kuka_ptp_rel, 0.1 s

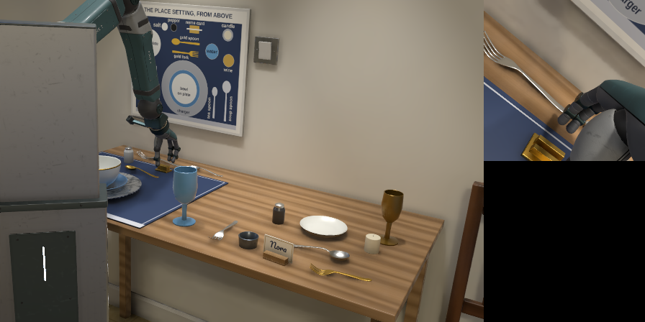R joints 41 51 112 -20 6, 482 -342 42, 5 5 -100, 69 -72 0, 54, tips 16 12 124, 22 81 125, 5 81 126. Torso joints 668. Base. Camera -1247 -109 583, 92 -27 -29, -27 -96 6

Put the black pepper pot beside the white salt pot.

PTP_REL {A1 0.81, A2 -3.14, A3 1.56, A4 1.55, A5 -0.04}
GRIP(54.1)
